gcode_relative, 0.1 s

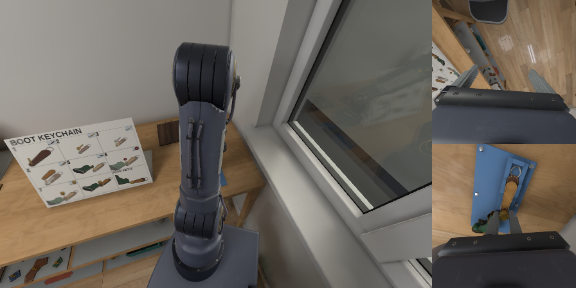R 89 -471 63, 0 0 -100, -64 -77 0, 20. L 391 213 452, 0 0 -100, 0 100 0, 110. Base. Head -77 51. Camera -12 -75 700, 14 -62 -77, -98 -22 0

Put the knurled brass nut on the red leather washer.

T1 G91 G1 X0.0 Y0.0 Z0.0 A0.0 B0.0 C-7.5 S14.5
